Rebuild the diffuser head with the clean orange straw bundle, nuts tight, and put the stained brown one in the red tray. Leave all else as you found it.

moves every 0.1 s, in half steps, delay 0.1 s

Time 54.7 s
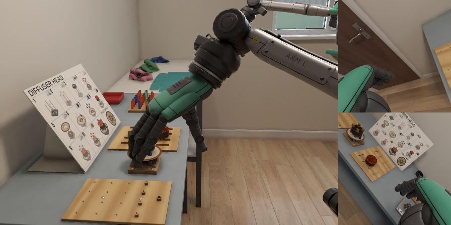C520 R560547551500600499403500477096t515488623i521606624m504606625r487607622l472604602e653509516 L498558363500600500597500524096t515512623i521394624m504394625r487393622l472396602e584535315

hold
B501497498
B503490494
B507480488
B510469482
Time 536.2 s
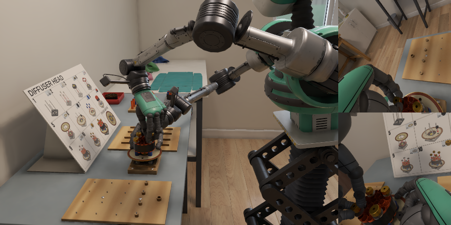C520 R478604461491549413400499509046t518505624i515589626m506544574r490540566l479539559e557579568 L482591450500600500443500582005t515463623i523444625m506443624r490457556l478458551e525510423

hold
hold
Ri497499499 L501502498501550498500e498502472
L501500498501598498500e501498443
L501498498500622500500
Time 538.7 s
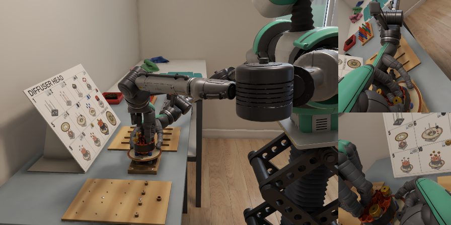C520 R478604461491549414400499509047t518505624i515589625m506544574r490540566l479539559e557580569 L482591449500600500473500404007t516465624i524443625m506443624r490457556l478458551e534536378

Rt498501500 L499500504500626500500
L499502504498614499500t499491497i499504499m500503499e454500608
L499500504498568499500t500497500i500501500m500501500
L499500502497510500500t500501500i500499500m500499500
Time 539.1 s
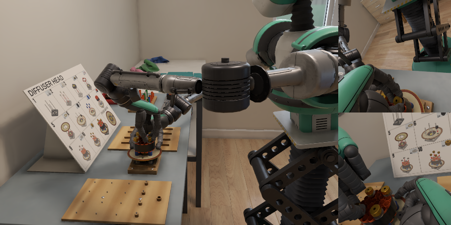C520 R478604461491549413400499509047t518505624i515589625m506544574r490540566l479539559e557579568 L482591450501600501411501454008t516465624i524442625m506443624r490457556l478458551e524537396

L500502497496450502500t500501500i500499500m500498500
Ri498499500 L500502497497406500500t499501500i500498500m500497500e537498416
L500500497500384500500t500502500i500498500m500497500
L500498497500378500500t500504500i500496500m500496500e559488398
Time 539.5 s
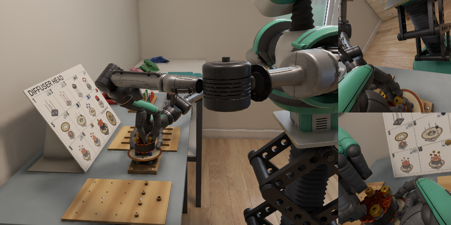C520 R478604461491549413400499509046t518505624i515589625m506544574r490540566l479539559e557579568 L482591450500600499437500422012t515467624i524440625m506440624r490457556l478458551e531536383

L500500497500376500500
L498500499502380501500t500501499r500500501e564472424
Rt498499500 L498496499502394501500t500501500r500501502l500501501
L500496500502408501500i500499500m500499501r500502506l500502505
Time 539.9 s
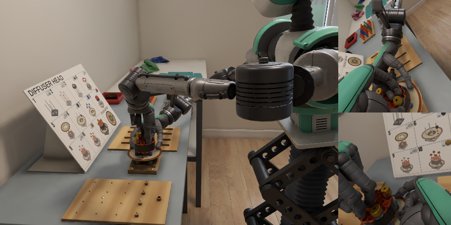C520 R478604461491549413400499509046t518505624i515589625m506544574r490540566l479539559e557580568 L482591450501600499507499400019t516471624i524437625m506437624r490457556l478458551e540534370

L503500500500416500500r500501505l500501504e525468479
Rt499499500 L500498500499418502500t499500500i500499500m500499501r500501503l500501503
L500500500500418500500m500499500r500500502l501502503e505490497
L499500502500416500500r500500502l501502503
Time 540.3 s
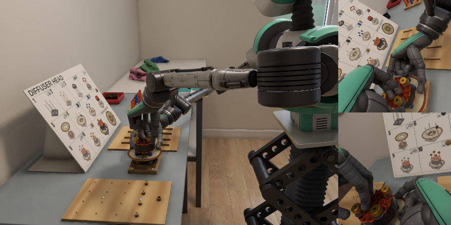C520 R478604461491549413400499509046t518505624i515589625m506544574r490540566l479539559e557580568 L482591450500600499570499429020t515471624i524436625m506436625r490459561l478460555e546527365

L498500499500408500500r500500502
Ri498498500 L497498500499400502500r500500502l500500502
L497500500499390502500r500500502
L499500502497380500500r500500502e435484584
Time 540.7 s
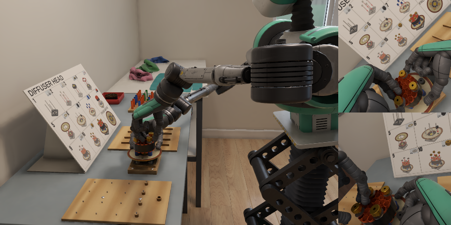C520 R478604461491549413400499509046t518505624i515589625m506544574r490540566l479539559e557580568 L482591449500600500599500487020t515471624i524436625m506435625r490459564l479462558e540526371

Rt499499500 L499502502498376499500l500499501
L499500502497374500500r500501501e438496605
L502502501498374499500r500501501
L502502501497374497500e459490604
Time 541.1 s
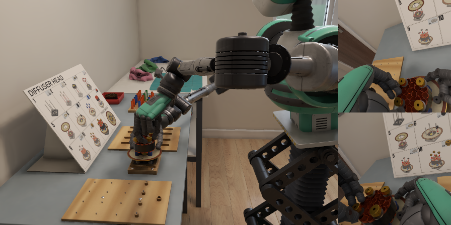C520 R478604461491549413400499509047t518505624i515589625m506544574r490540566l479539559e557580568 L482591450499600501573500568020t515471624i524436625m506435625r490460565l478461559e527526390

L503504500497374497500e474456609
L500500500498374499500i500501500e486444603
L499496502500390500500t500495500i500505500m500505500e493466580
L502498501500418500500e496484554
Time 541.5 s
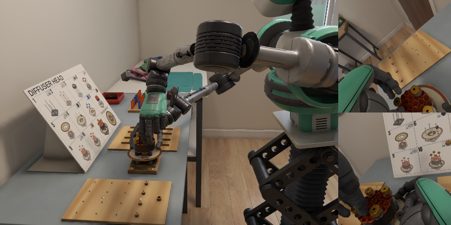C520 R478604461491549413400499509047t518504625i515589626m506544574r490540566l479539559e557580568 L482591450500600500494500600020t515471624i524436625m506435625r490460566l478461560e523518409

L502498501498438499500i500505500e498492540
Re498500499 L503500500500444497500t500499500i500501500m501500500e507464553
Rt498500500 L500502500501450498500t501495498i499502499m500501499r500500499l500500499e517446567
L496496499502468501500t501490497i499504498m500503498r500500497l501500497e516456550
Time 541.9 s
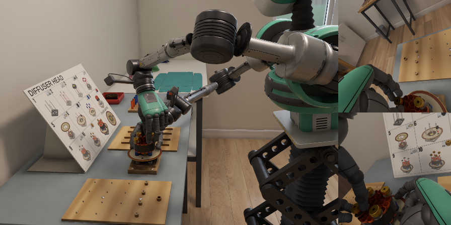C520 R478604461491549413400499509047t518504625i515589626m506544574r490540566l479539559e557580568 L483592450501600499450501587013t514468625i524441626m506440625r490460566l478461560e525511420

Lt502486496i499506498m500506498
Rt497501499i498499499 Lt501490497i499505498m500503498r500500497
L500498497t502489496i499505498m500502499r500500497l501500498
Rt496501500 L500498497500512500500i499505498l501500498e499500492
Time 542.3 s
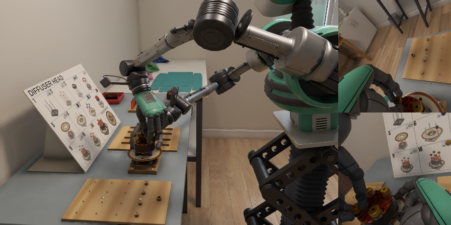C520 R478604461492549413400499509047t517504624i515589625m506544574r490540566l479539559e557580568 L482591450500600500442500581009t514466624i524442625m506443624r490460563l479461557e526509423

Rt496501500i498499500 L500498497500556500500t502487496i499506498m500503499r500500497l500500498e496506465
L500496497500600500500r500500497l500500498e499500442
L498494496500622500500l500500498
L498494496500626500500r500499497l500499498
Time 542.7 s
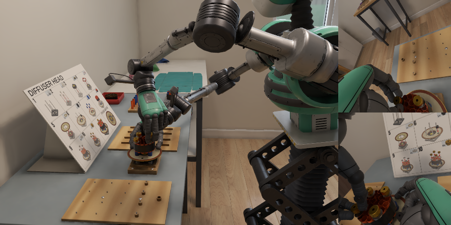C520 R478604461492549413400499509047t517504624i515589625m506544574r490540566l479539559e557579568 L482591450501600500484500599008t515466624i524442625m506443623r490460559l479461554e526508414

Ri499500500 L500496497500628500500l500499498e522478422
L498496499500628500500e524496400
Rt497500500 L497496497502628501500e530512384
L497496497502628501500t500487496r499499499l500499499e538530375
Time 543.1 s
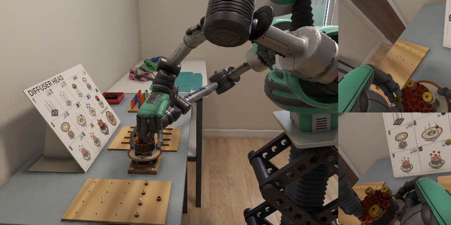C520 R478604461492549413400500509047t517505624i515589625m506544574r490540566l479539559e557580568 L482591450501600500558500581008t515466624i524442625m506444623r490459557l479460552e530506401

L498496499502628501500e547544372
L498496499502624501500e555554379
Ri499499501 L497494500502616501500t500488496r500498499
Rt498500501 L497496500502608501500
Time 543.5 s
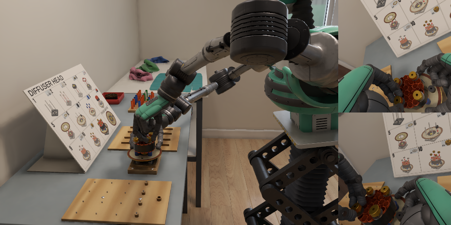C520 R478604461492549413400500509047t517505624i515589625m506544574r490540566l479539559e557579568 L482591449502600499600498496007t515465624i524441625m506444623r490459556l478459551e541515373

L497496500503598503500
Rt498501500 L497496500503586503500
L496494502503580503500
Re500502500 L496496502503578503500e500544487
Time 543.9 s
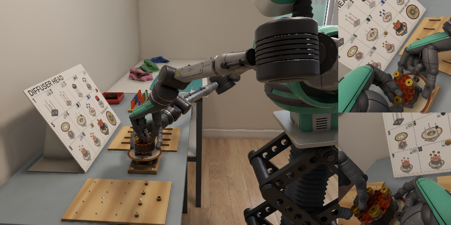C520 R478604461492549413400499509046t517505625i515588626m506544574r490540566l479539559e557579568 L482591449501600499576498436007t515464624i524441625m506443623r490457556l478459551e546520367

Rt498500500 L497496503502580501500e490570494
Ri498500499 L499498502502582501500e479574506
L500498500501588498500
L500500500501602498500
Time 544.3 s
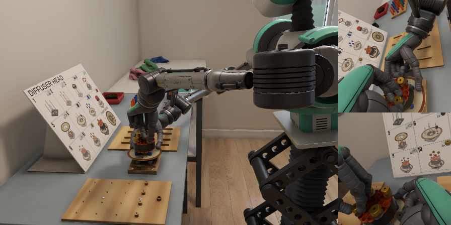C520 R478604461492549413400499509046t518505625i515589626m506544574r490540566l479539559e557580569 L481591450500600499537499407007t515464624i524441625m506443624r490457556l478459551e544530366

L500498503500616500500
L499498504502622501500e435514586
L500500503500626500500
Rt497500499 L500500503500626500500e441502613
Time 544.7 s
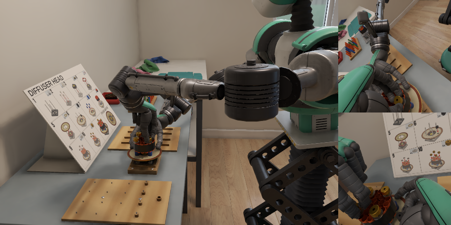C520 R478604461492549413400499509047t518505625i515589625m506544574r490540566l479539559e557580568 L481591450500600500451500413007t515464623i524441625m506443624r490457556l478459551e530537383

L502500501498610499500t500493498i499505499
L502498501498562499500t500498500i500501500m500501500
L500500500497504500500t500501500i500499500m500499500
L500500497496444502500t500501500i500498500m500498500e517494452
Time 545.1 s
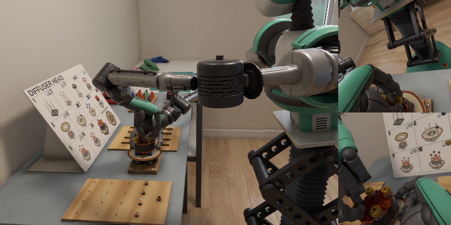C520 R478604461492549413400499509047t517505624i515589625m506544574r490540566l479539559e557579568 L482591450501600501410501456009t515466624i524441625m506443624r490457556l478459551e525537396

L500500497499404502500t500501500i500498500m500497500
Rt498501501 L500500497500384500500t500502499i500497499m500497500e555492395
L500498497500376500500m500497500
L500498497500376500500i500498500
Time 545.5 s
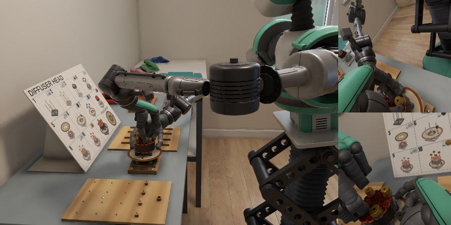C520 R478604461492549413400499509047t517505624i515589625m506544574r490540566l479539559e557579568 L481591450500600499457500410014t514468624i524438625m506440624r490457556l478459551e534535377

Rt499501500 L500498497502382501500t500502501m500498501r500501502l500501501e563472425
L501498498502396501500i500499501m500498501l501502503
Rt499500500 L500498500502408501500m500498501r500501505l501502505e540460465
L500500500500416500500t501501500m500498501r500501503
